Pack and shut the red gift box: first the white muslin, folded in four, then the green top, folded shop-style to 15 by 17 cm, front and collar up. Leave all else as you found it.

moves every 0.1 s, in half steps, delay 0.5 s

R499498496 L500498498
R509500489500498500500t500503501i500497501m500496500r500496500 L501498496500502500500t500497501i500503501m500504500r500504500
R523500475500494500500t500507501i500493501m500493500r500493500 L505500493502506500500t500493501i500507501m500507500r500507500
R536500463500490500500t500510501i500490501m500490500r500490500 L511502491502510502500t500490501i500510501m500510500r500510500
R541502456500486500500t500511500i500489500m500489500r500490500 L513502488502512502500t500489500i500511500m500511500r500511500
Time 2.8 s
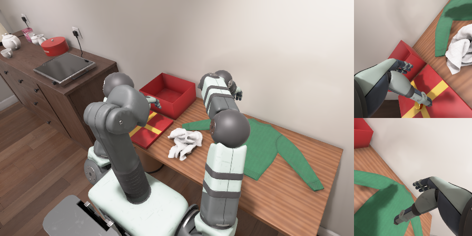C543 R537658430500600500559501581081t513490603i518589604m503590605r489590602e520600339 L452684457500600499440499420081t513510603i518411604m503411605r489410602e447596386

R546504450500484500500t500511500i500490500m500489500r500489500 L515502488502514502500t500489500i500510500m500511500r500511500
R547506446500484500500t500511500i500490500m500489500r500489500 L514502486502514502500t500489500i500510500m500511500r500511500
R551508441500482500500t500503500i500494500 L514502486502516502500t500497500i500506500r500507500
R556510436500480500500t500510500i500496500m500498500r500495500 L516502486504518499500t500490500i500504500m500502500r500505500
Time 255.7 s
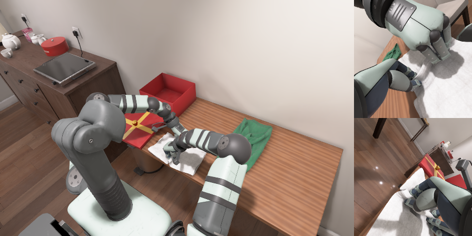C543 R470715410499600501420499560000t512528604i518541605m502542605r488540603e526629347 L485716429500600500420500560000t513470605i518458605m505458606r490462603e407636422

R502468500 L502466500
R502466500 L502466500500500502500
R502462500 L502464500
R502460498 L502462500
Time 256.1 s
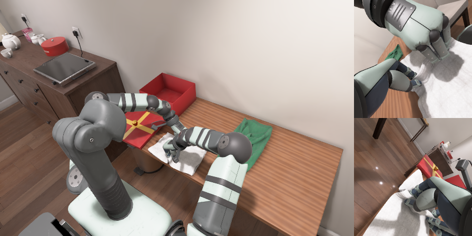C543 R470712410499600500420499560000t512529604i518541605m502542605r488540603e526627346 L484712429500600500420500560000t513470605i518459605m505457606r490462603e407634421

R502460500 L502460500
R502460502 L504458501
R504458503 L506458503
R507456505 L507456507
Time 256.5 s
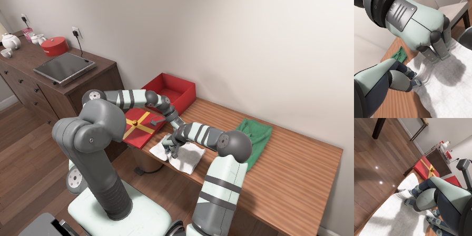C543 R470706410500600500420500560000t512529604i518541605m502542605r488540603e525623343 L485706429500600500420500560000t513470605i518459605m506457606r490462603e406631420

R507454505 L507454507
R507454507 L507454507
R509454509 L509454509
R509454509 L509456509
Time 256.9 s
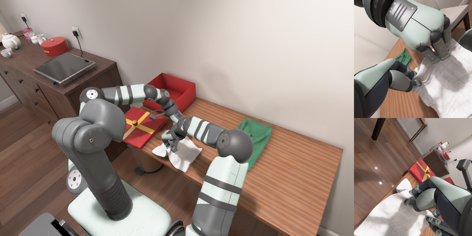C543 R471696411500600500420500560000t512529604i518541605m502542605r488540603e525619341 L485697430500600500420500560000t513470605i518459605m506457606r490462603e406627418

R509454509 L509454509
R509454507 L509454509
R509454509 L509456509
R509456509 L509456509
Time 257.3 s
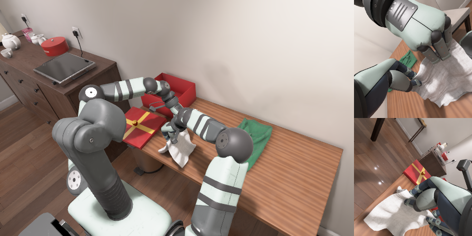C543 R472687413500600500420500560000t512529604i518541605m502542605r488540603e523615338 L487687432500600500420500560000t513470605i518459605m506457606r490462603e408623416

R509458509 L509456511
R509458509 L509458511
R509460509 L511460509
R511460509 L511460509
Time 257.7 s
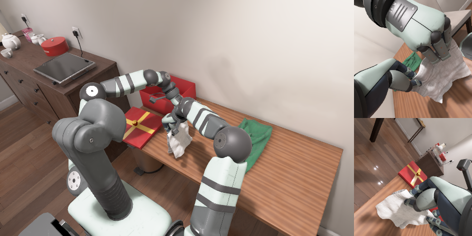C543 R474678415500600500420500560000t512529604i518541605m502542605r488540603e522612337 L489679434500600500420500560000t513470605i518459605m506457606r490462603e411619413

R511462509 L509462511
R509464509 L509464511
R509466509 L509468509
R509466509 L509468509
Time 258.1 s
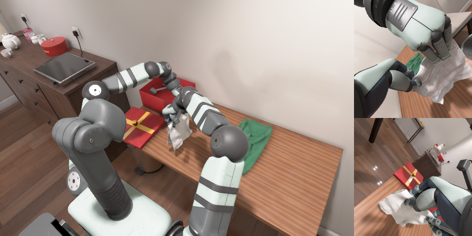C543 R476668418500600500420500560000t512529604i518541605m502542605r488540603e520610336 L491668437499600500420500560000t513470605i518459605m506457606r490462603e416616411

R509470507 L509470509e539508493
R509472505 L509474507e539510493
R509474505 L507476507e536512495
R507476505 L507476507
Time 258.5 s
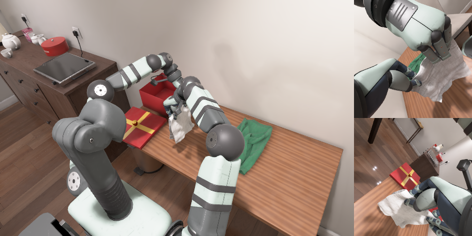C543 R478660421500600500420500560000t512529604i518541605m502542605r488540603e517609337 L493660440499600500420500560000t513470605i518458605m506457606r490462603e421614409

R505480505 L507480505
R504484503 L504484503
R502490500 L502490500
hold
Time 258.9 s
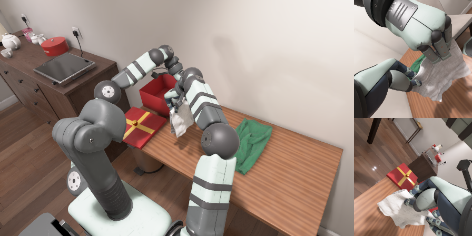C543 R480653424500600500420500560000t512529604i518541605m502542605r488540603e514610338 L495654443499600500420500560000t513470605i518458605m506457606r490462603e428615407

hold
hold
hold
hold
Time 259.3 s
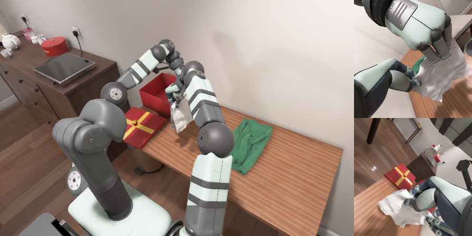C543 R482649426500600500420500560000t512529604i518541605m502542605r488541603e512610340 L496649445499600500420500560000t513470605i518458605m506457606r490462603e433617406

hold
hold
hold
hold
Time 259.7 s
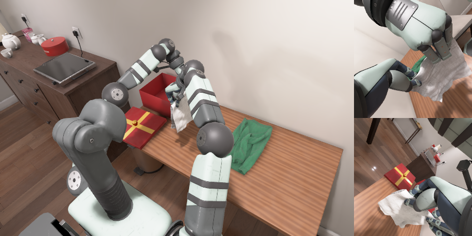C543 R482648426500600500420500560000t512529604i518541605m502542605r488541603e512610340 L497649445499600500420500560000t513470605i518458605m506457606r490462603e434617406

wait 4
B503504500
B508512500
B515522500
B521530500
B526538500
B530544500
R498498496 B533549500
B536552500
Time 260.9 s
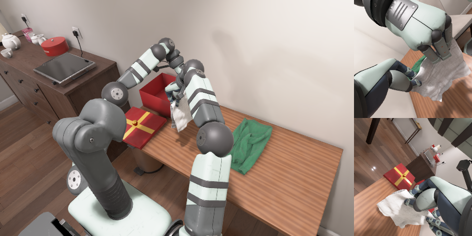C543 R482648427499600500420499560000t512529604i518541605m502542605r488540603e511611342 L496648446499600500420499560000t513470605i518458605m506457606r490462603e433617408

B537553500
B537554500
B536553500
B534549500
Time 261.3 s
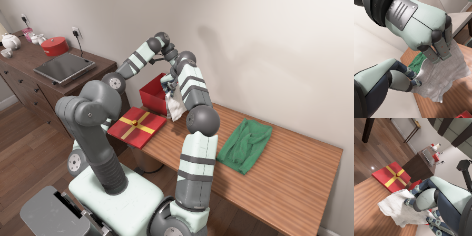C543 R476648443500600500420500560000t512529604i518541605m502542605r488540603e505611361 L491649463499600500420499560000t513470605i518458605m506457606r490462603e427617427

B531544500
B527539500
B521531500
B515523500
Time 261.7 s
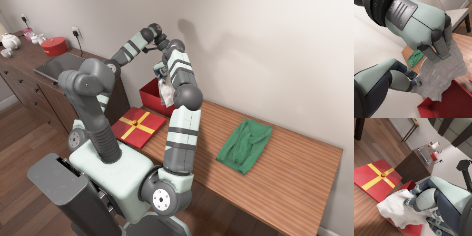C543 R466648473500600500420500560000t512529604i518541605m502542605r488541603e496610387 L481649493499600500420500560000t513470605i518458605m506457606r490462603e418617454

B509514500
hold
hold
hold
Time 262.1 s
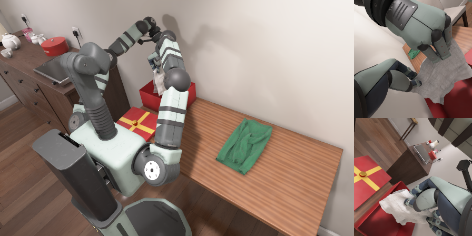C543 R458648497500600500420500560000t512529604i518541605m502542605r488541603e488610410 L473649516499600500420500560000t513470605i518458605m506457606r490462603e410617476

R500500498
hold
hold
hold
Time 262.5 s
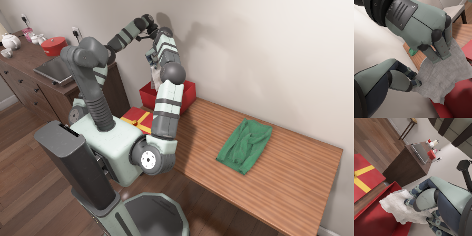C543 R455648504500600500420500560000t512529604i518541605m502542605r488541603e486610417 L470649524499600500420500560000t513470605i518458605m506457606r490462603e407616484

hold
hold
hold
hold
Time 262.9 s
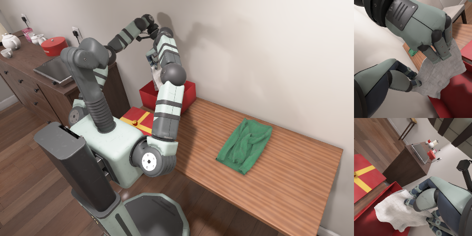C543 R456648504500600500420500560000t512529604i518541605m502542605r488540603e485611418 L470649523499600500420500560000t513470605i518458605m506457606r490462603e407617484

hold
hold
hold
hold
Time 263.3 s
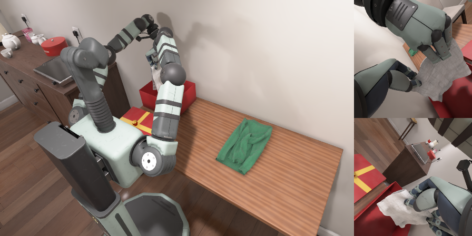C543 R455648504500600500420500560000t512529604i518541605m502542605r488541603e485610418 L470649523499600500420500560000t513470605i518458605m506457606r490462603e407617484

hold
hold
hold
hold
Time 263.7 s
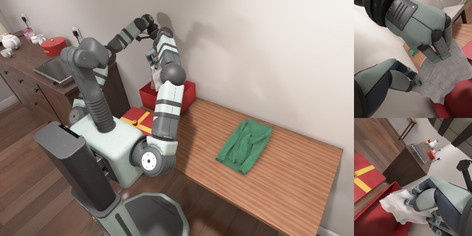C543 R455648504500600500420500560000t512529604i518541605m502542605r488540603e485610418 L470649523499600500420500560000t513470605i518458605m506457606r490462603e407617484

hold
hold
hold
hold
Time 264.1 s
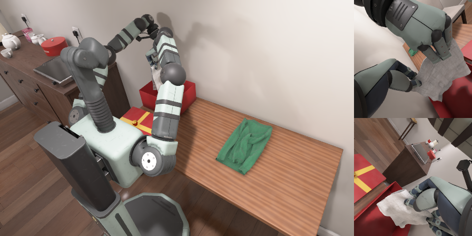C543 R455648504500600500420500560000t512529604i518541605m502542605r488540603e485610418 L470649523499600500420500560000t513470605i518458605m506457606r490462603e407617484

hold
hold
hold
hold
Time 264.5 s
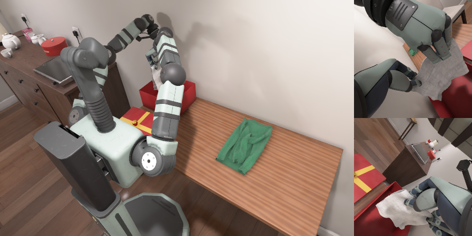C543 R455648504500600500420500560000t512529604i518541605m502542605r488540603e485610418 L470649523499600500420500560000t513470605i518458605m506457606r490462603e407617484

hold
hold
hold
R499500496 L499500496
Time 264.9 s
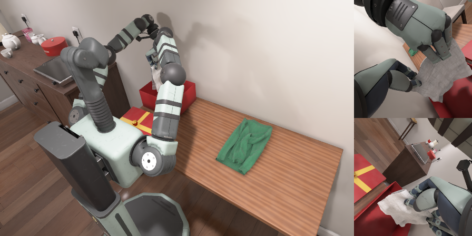C543 R455648504500600500420500560000t512529604i518541605m502542605r488540603e485610418 L470649523499600500420500560000t513470605i518458605m506457606r490462603e407617484

R498510498502500502500 L496510499502500502500
R496522502 L494520503504500501500
R495530507502500504500 L493530505504500501500
R491538509505500505500 L491536507506500503500
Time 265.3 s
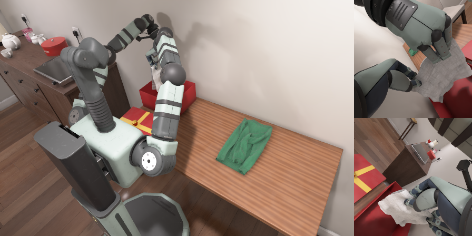C543 R455648504500600500420500560000t512529604i518541605m502542605r488540603e485610418 L470649523499600500420500560000t513470605i518458605m506457606r490462603e407617484

R491542509505500505500 L491542509506500503500
R491546509505500505500 L491544509506500503500
R491550509505500507500 L489548509509500505500
R491550511505500507500 L487550512509500505500
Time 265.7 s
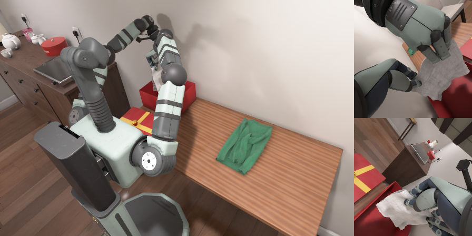C543 R455651504499600501420499560000t512529604i518541605m502542605r488540603e486611418 L469651524499600501420498560000t513470605i518458605m506457606r490462603e406617484

R491548511505500505500 L487548512509500505500
R489548511505500505500 L489546509509500505500
R489546509505500505500 L489542507508500503500
R493540507505500505500 L491538507506498503500
